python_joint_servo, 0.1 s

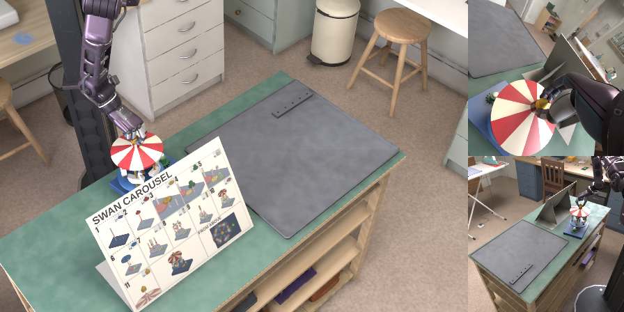R joints -2 119 -105 125 114 53 1, 87 -484 1013, 0 0 -100, 84 -54 0, 17, tips 13 24 104, 19 53 105, 5 54 104, -9 35 47, -18 35 43. Torso joints 811. Base. Camera 237 -1662 2197, 8 67 -74, 99 -11 0
arm.servo_j([-0.035, 2.069, -1.828, 2.188, 1.990, 0.922, 0.024])
arm.gripper.move(0.017)
arm.move_thumb(0.013, 0.024, 0.104)
arm.move_index(0.019, 0.053, 0.105)
arm.move_middle(0.005, 0.054, 0.104)
arm.move_ring(-0.009, 0.035, 0.047)
arm.move_little(-0.018, 0.035, 0.043)
torso.move(0.811)
base.move(0.000, 0.000, 0.000)

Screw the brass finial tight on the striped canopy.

arm.servo_j([-0.027, 2.079, -1.774, 2.294, 2.339, 0.933, -0.006])
arm.gripper.move(0.002)
arm.move_thumb(0.015, 0.035, 0.101)
arm.move_index(0.019, 0.050, 0.103)
arm.move_middle(0.004, 0.049, 0.103)
arm.move_ring(-0.008, 0.035, 0.047)
